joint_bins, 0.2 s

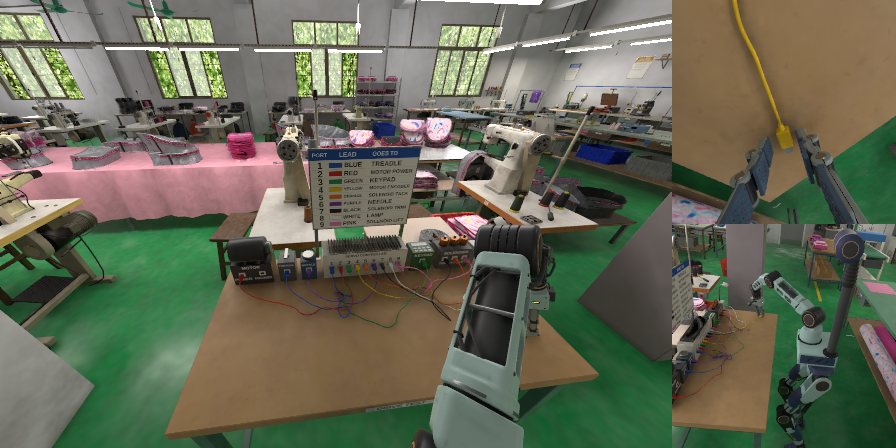R joints 37 64 -25 65 5 48 70, 394 -566 36, -17 -29 -94, 86 -51 0, 34. Torso joints 364. Base. Head -6 32. Camera 9 126 722, 84 -9 -53, -10 -99 0

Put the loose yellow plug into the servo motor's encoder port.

128 132 128 127 129 125 129 63 128 128 128 128 128 128
